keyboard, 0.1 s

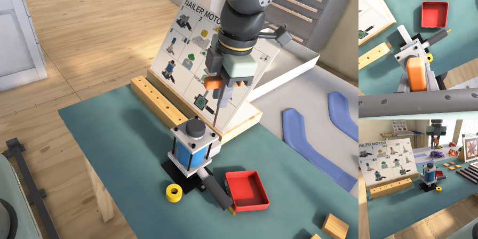R 121 346 417, 0 100 0, 24 0 -97, 19. Camera 1474, 7 71 70, 100 -9 0

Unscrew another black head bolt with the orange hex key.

> d3 w2 e12 x19
